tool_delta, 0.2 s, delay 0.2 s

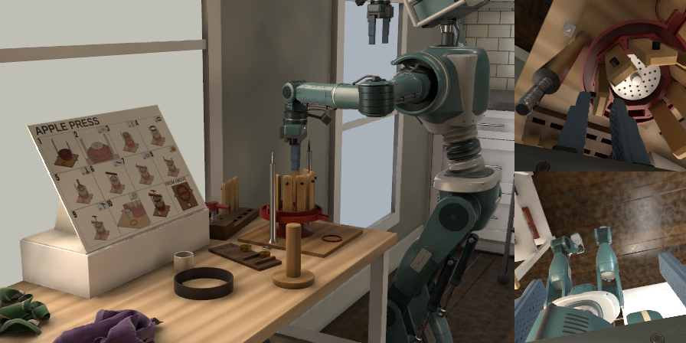R 416 78 2463, 0 100 0, 52 0 86, 110. L 107 409 1961, 0 100 0, -23 0 -97, 21. Base. Camera 601, 0 21 98, 100 0 0

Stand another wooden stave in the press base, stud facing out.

R500500500 L467494480500500472500 B500500500
